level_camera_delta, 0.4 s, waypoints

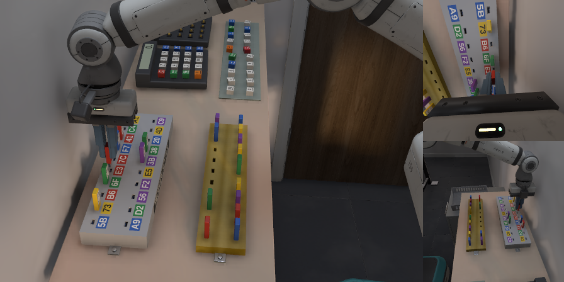R -173 587 719, 0 100 0, -100 0 6, 7. Camera 636, 2 62 79, 100 -3 0

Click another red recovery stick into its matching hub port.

R500504500500500501493
